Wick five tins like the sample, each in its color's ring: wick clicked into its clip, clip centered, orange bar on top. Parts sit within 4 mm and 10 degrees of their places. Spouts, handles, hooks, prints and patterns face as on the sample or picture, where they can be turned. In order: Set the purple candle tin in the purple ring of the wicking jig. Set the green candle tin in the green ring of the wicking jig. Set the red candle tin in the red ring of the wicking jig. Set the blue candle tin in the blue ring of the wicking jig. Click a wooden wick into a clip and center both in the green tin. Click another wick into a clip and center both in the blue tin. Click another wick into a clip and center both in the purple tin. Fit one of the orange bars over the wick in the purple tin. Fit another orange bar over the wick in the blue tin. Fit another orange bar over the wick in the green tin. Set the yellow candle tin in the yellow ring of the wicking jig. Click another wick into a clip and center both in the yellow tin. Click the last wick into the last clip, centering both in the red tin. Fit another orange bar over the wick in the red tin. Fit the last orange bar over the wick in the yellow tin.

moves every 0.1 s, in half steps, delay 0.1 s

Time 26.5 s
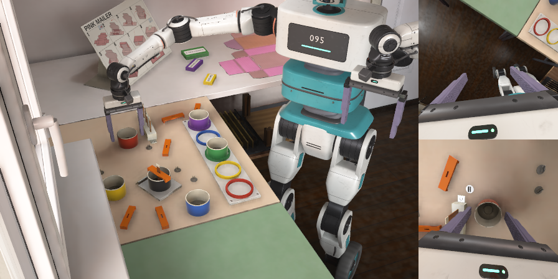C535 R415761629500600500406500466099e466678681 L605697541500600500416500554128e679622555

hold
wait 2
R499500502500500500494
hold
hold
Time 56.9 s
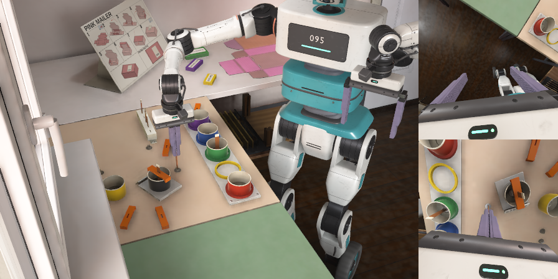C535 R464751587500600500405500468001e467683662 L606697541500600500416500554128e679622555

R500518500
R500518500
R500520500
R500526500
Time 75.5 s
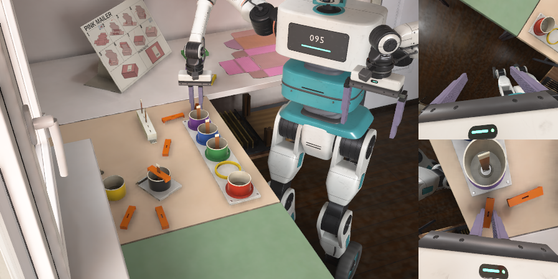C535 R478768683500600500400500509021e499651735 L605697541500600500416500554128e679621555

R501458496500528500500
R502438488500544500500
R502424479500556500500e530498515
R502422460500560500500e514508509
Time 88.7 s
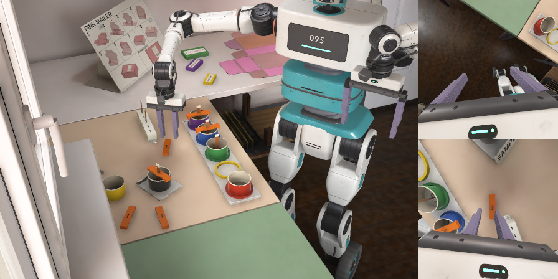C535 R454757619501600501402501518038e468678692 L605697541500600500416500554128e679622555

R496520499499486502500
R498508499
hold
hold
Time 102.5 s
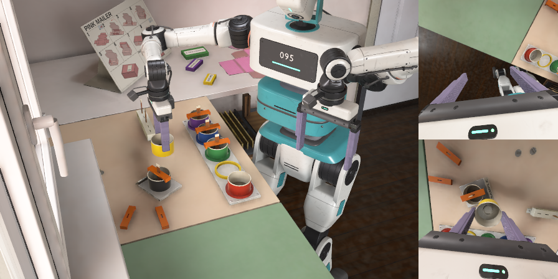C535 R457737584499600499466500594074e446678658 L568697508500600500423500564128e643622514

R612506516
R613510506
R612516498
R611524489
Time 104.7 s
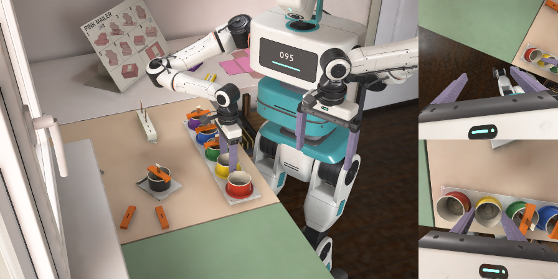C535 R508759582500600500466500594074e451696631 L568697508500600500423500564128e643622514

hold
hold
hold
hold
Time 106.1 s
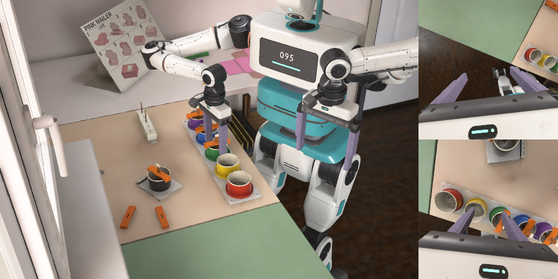C535 R495745591500600499445500583068e446685647 L568697508500600500423500564128e643622514

R418488566501462498471
R418492569502462501500
R421496572500462503500
R422498573502462501500
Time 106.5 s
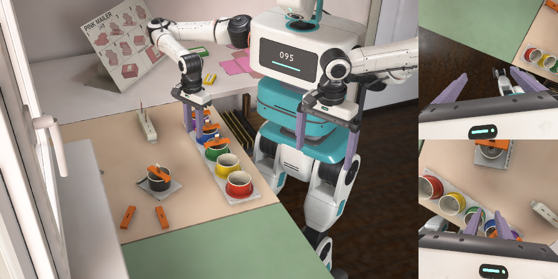C535 R477742605500600500424500565028e450675676 L568697508500600500423500564128e643622514

R424500574502462501500
R425500576500462500500
R427500577500462500500
R428500578502462501500e553472555
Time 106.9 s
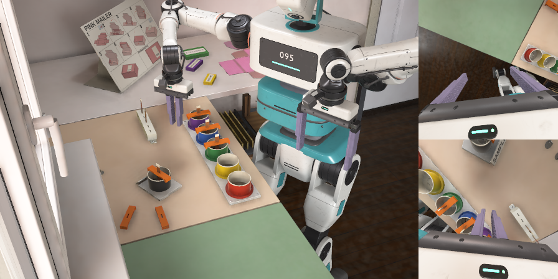C535 R461742622500600500409501541018e462666697 L568697508500600500423500564128e643622514

R432502581502462501500e551478545
R433502582500462500500e550478543
R435502584500462500500e542478531
R436500585502462501500e538484527
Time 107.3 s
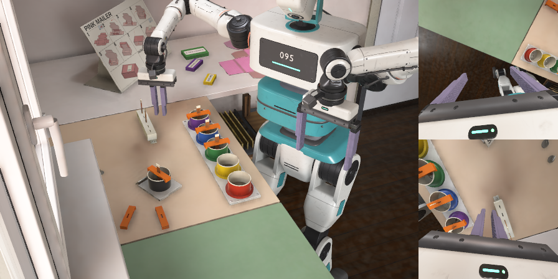C535 R445742639501600499401501514018e474660708 L568697508500600500423500564128e643622514

R439500585500462503500e533490520
R442502587502464501500e529494519
R445502587502464501500e521494512
R450504578502466501500
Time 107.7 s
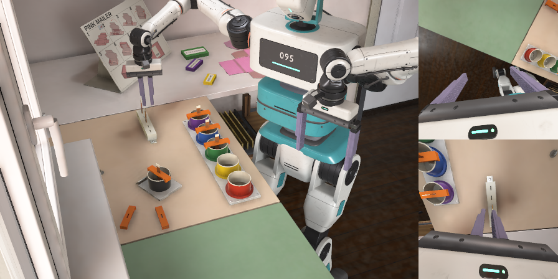C535 R432742658500600500401500487018e481657712 L568697508500600500423500564128e643622514

R465510560502474501500
R478512539502482501500
R490510518500490500500
R497506503
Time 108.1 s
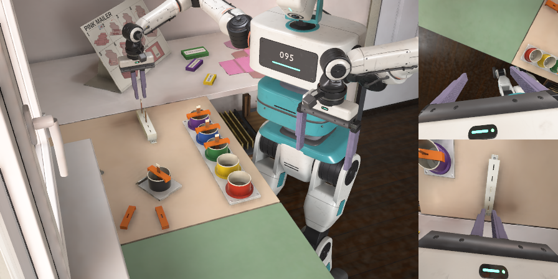C535 R423744672500600500406500466018e483656713 L568697508500600500423500564128e643622514

hold
R500502500
hold
hold
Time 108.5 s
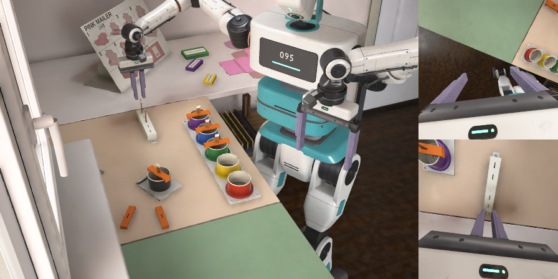C535 R423745672500600500406500466018e483656713 L568697508500600500423500564128e643621514

R500510500
R500522500
R500528500
R500530500
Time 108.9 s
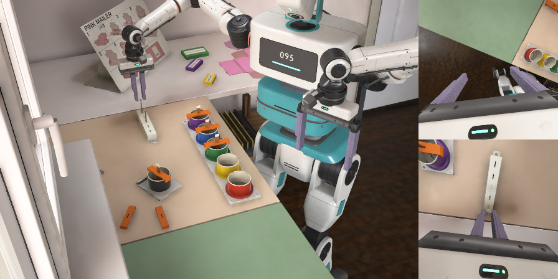C535 R423747672500600500406500466018e482657713 L568697508500600500423500564128e643621514

R500524500
R500516500
R500508500
hold
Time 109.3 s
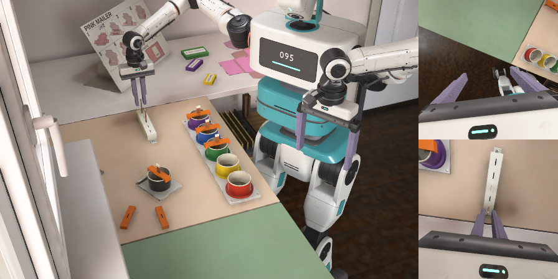C535 R423752672500600500406500466018e481657712 L568697508500600500423500564128e643621514

hold
R500500500500500500482
hold
hold
hold
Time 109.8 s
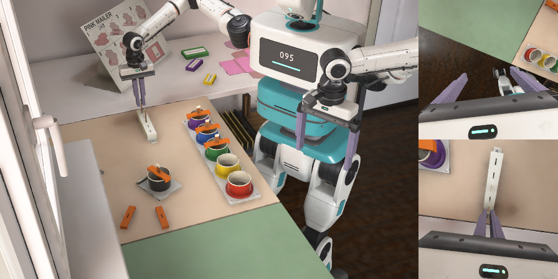C535 R423753672500600500406500466002e480657712 L568697508500600500423500564128e643621514

hold
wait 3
R500492500
R500482500
R500472500
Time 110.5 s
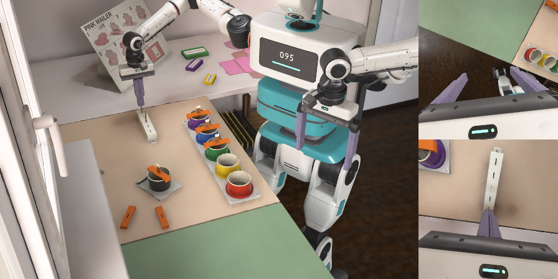C535 R423752672500600500406500466001e481657712 L568697508500600500423500564128e643621514

R498468493500502500500
R486470467500508500500e485512493
R472476437500518500500e460522476
R460490417500524500500e440526460
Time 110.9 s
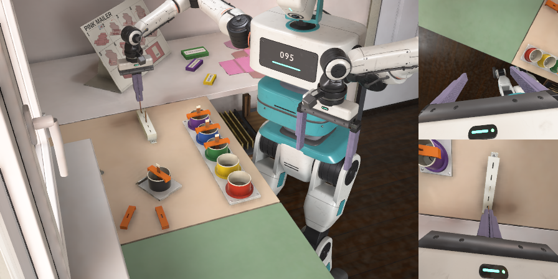C535 R422746669500600500405500468001e480657712 L568697508500600500423500564128e643621514

R455500407500524500500e430530446
R455504402500524500500
R456506400500526500500
R455506402500526503500
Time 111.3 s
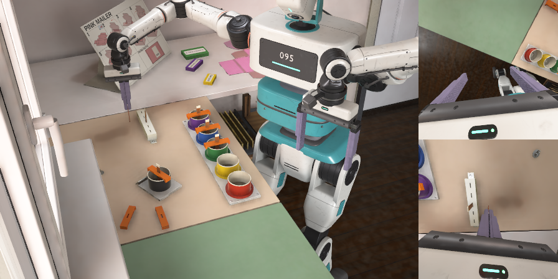C535 R413745650501600500401501486001e466664701 L568697508500600500423500564128e643622514

R455506402500526503500
R455504402499526502500
R455504402500524500500e456524410
R455504402502524501500
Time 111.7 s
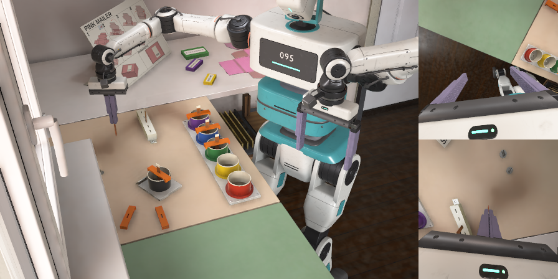C535 R403746628500600500400500506001e453672683 L568697508500600500423500564128e643622514

R455504402500524503500
R457508406499524502500
R460508414499524502500
R469512434500518503500
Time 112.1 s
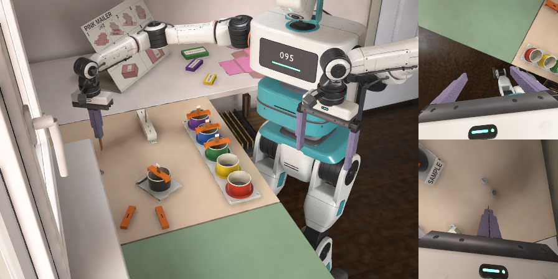C535 R394747607501600500403501525001e446676660 L568697508500600500423500564128e643622514

R480514459500512503500
R489512483
R495508496
hold
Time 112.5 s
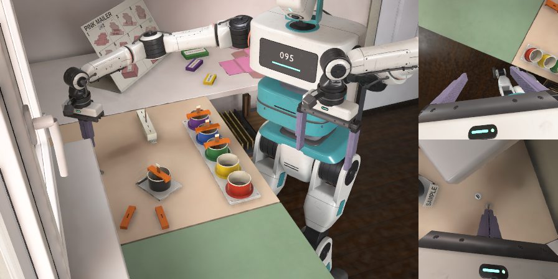C535 R389749596500600500406500535001e445678646 L568697508500600500423500564128e643622514

hold
hold
R500504500
R500510500
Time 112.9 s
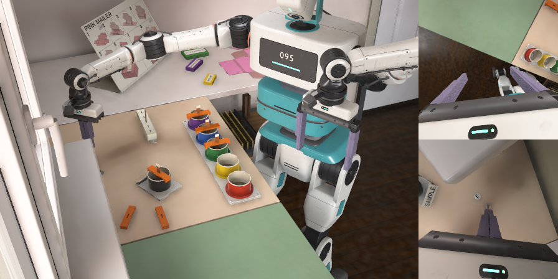C535 R389750596500600500406500534001e445678646 L568697508500600500423500564128e643622514

R498516499
R500518500
R500518500
R500516500
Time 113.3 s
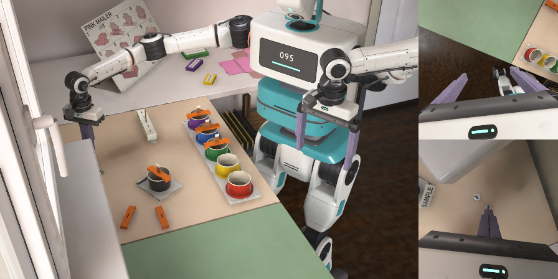C535 R389753596500600500406500534001e445679646 L568697508500600500423500564128e643622514

R500520500
R500526500
hold
R499526502
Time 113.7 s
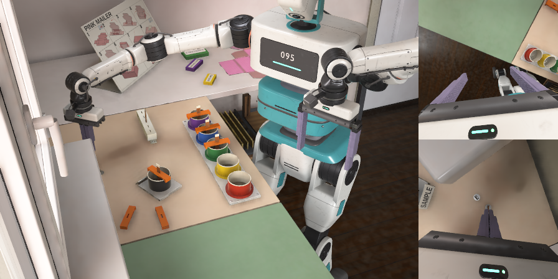C535 R389754596499600500406500534001e445680645 L569697508499600500423500564128e643622514

hold
hold
R499512502
R504496501500502500500
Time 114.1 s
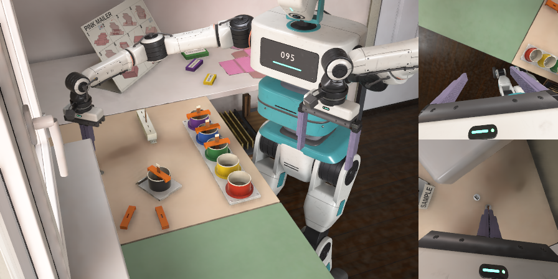C535 R389754596500600500406500534001e445680645 L569697508499600500423500564128e643622514

R534480497500508500500
R567466492500516500500
R593466489500520500500
R604476488498522499500
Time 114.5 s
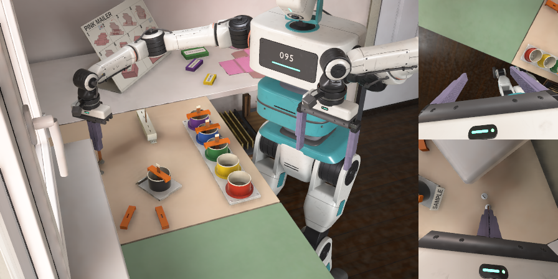C535 R398749595499600500409499542001e445678652 L568697508500600500423500564128e643622514

R610482488498522499500
R610484488500522497500
R611482486500524497500
R611482486500524497500
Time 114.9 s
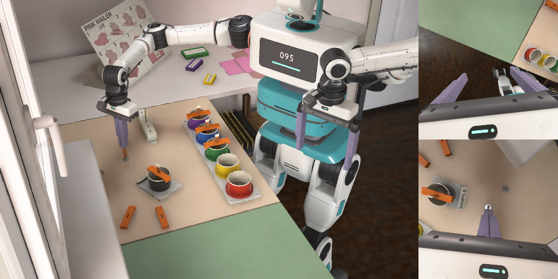C535 R422745592499600500417499556001e446677663 L568697508500600500423500564128e643622514

R610484488501524498500
R609484485501522498500e498494496
R609484485500522497500
R611484486500522497500
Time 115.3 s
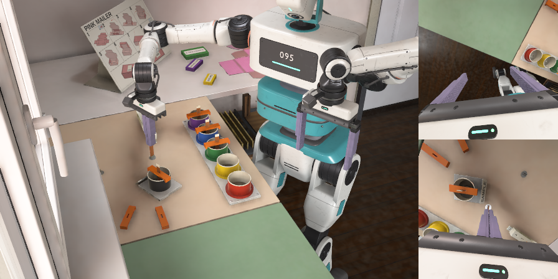C535 R446741589499600500428499570001e447676665 L568697508500600500423500564128e643621514

R611484486500522497500
R608482487501524498500
R608482487501524498500
R608484487500522500500
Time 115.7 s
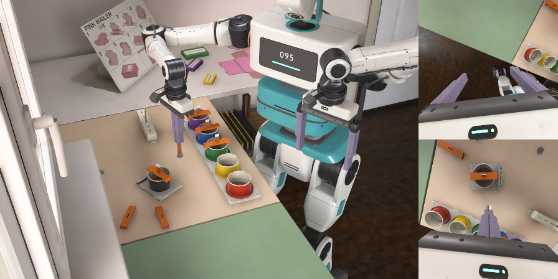C535 R470738587499600500441499581001e446677659 L568697508500600500423500564128e643621514

R608486487498522499500e497504429
R608486487500524497500e503500413
R605490487501524498500
R597498488501520498500
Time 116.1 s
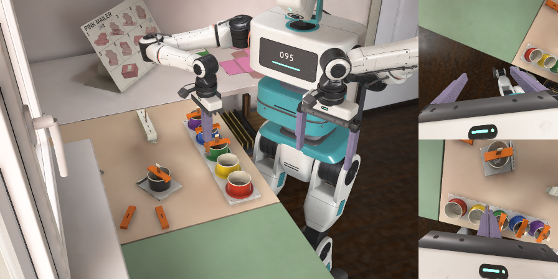C535 R494734584499600500456500590001e445679642 L568697508500600500423500564128e643621514

R573510491500516497500
R544520495500512497500
R520516498
R506508500500502500500
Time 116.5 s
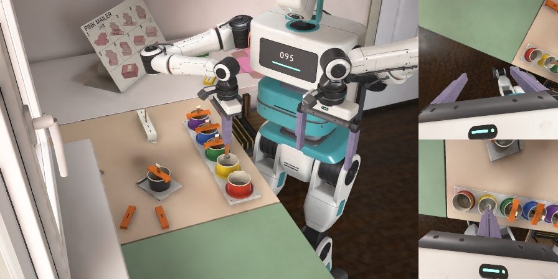C535 R507737582499600500466500594001e448682627 L568697508500600500423500564128e643622514

hold
hold
hold
R500514500
R501530498
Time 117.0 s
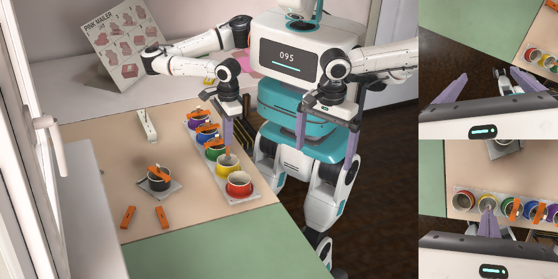C535 R508737582499600500466500594001e449682626 L568697508500600500423500564128e643622514

R500542500
R500548500
R500542500
R500532500
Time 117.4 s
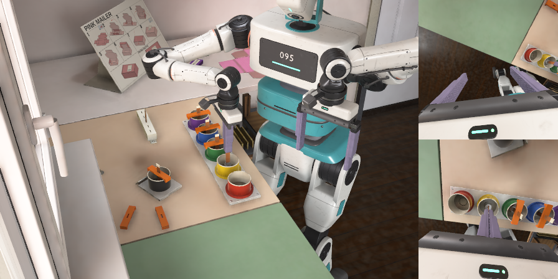C535 R508746582499600500466499594001e449687628 L568697508500600500423500564128e643622514

R500518500
R500508500500500500515
hold
hold
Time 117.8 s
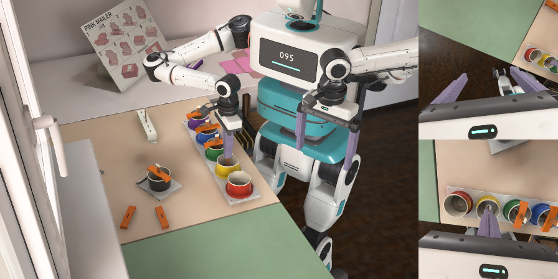C535 R508751582499600500466500594001e450689629 L568697508500600500423500564128e643622514

hold
hold
hold
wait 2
R500490500
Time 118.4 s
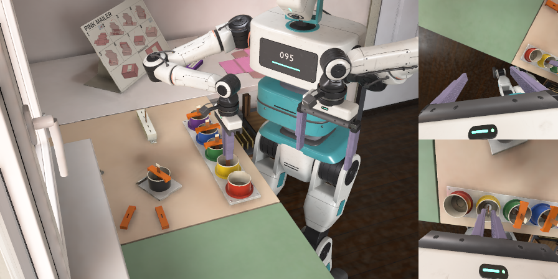C535 R508751582499600500466500594016e450689629 L568697508500600500423500564128e643622514

R500480500
R500470500
R496466502500502500500
R474462515500516497500
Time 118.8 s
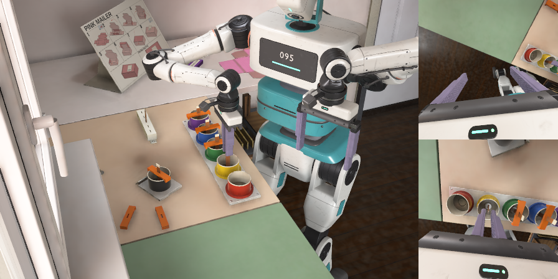C535 R508746582499600500466500594016e449688628 L568697508500600500423500564128e643622514

R447462531501530496503
R424474546501538496500
R412488554501542496500
R410496560501544496500
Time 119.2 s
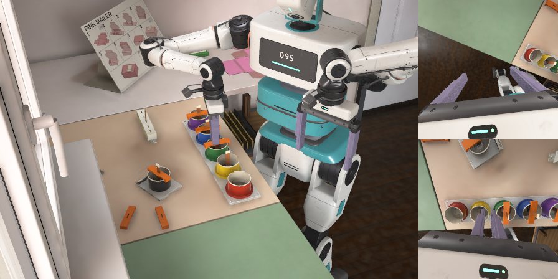C535 R495739589502600500489500599019e446682643 L568697508500600500423500564128e643622514

R409502564501546496500
R410504566501546496500
R413504568500544494500
R417504571498544496500
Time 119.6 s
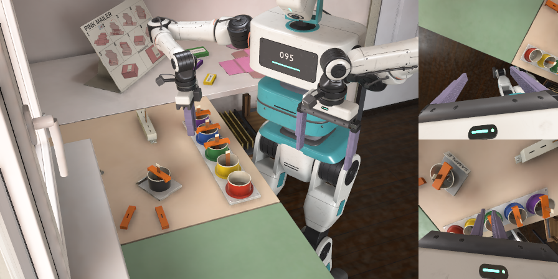C535 R475739603506600499523500597019e449676673 L568697508500600500423500564128e643622514

R418504575498546496500
R420504576498546496500
R421504578500544497500
R424504580500544497500e555468559
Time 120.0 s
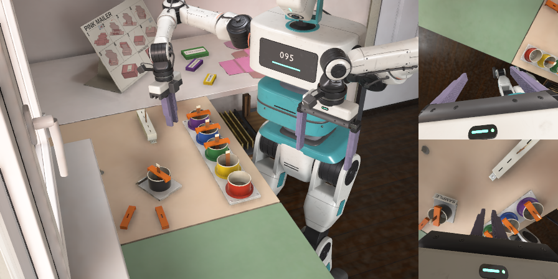C535 R457740620509599494555500583019e461666696 L568697508500600500423500564128e643622514

R426504581497544497500e555472552
R429504584497544497500e552476544
R432504587497544497500e545478533
R436506585497544497500e542486531
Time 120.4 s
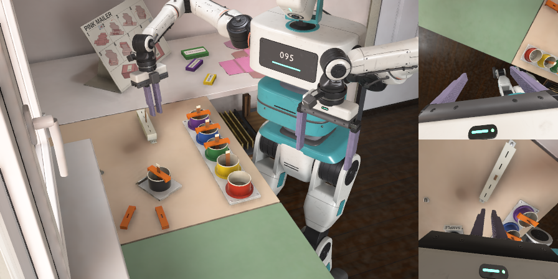C535 R441741638509599489580500561019e473659707 L568697508500600500423500564128e643622514

R442506582496540499500
R457510563497532500500
R474514541500522500500
R487512518
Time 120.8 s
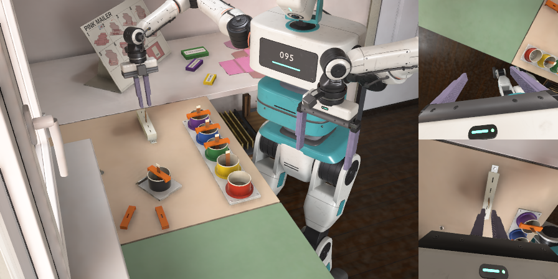C535 R430743654506598483593500536019e481657712 L568697508500600500423500564128e643622514

R496508505
R500504500500500500500
hold
hold
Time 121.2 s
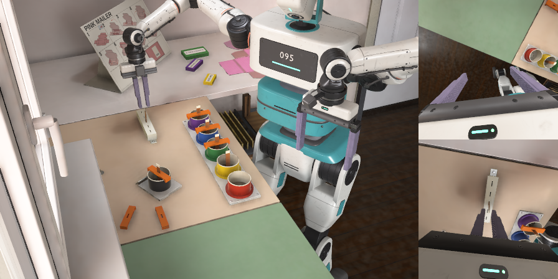C535 R429744655506598483594500534019e481656712 L568697508500600500423500564128e643622514

hold
R501510498
R501524498
R501532498
R500532500
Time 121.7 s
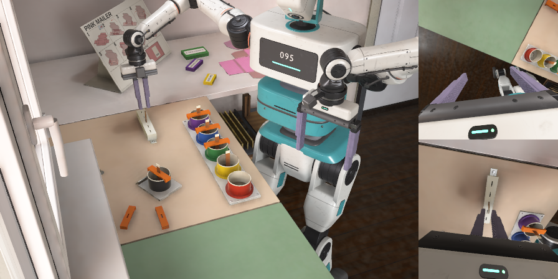C535 R429747655506598483594500534019e480657712 L568697508500600500423500564128e643622514

R500524500
R500516500
R500508500
hold
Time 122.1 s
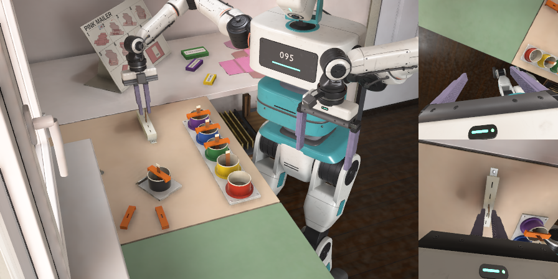C535 R430752655506598483594500534019e478657711 L568697508500600500423500564128e643622514

hold
R500500500500500500481
hold
hold
hold
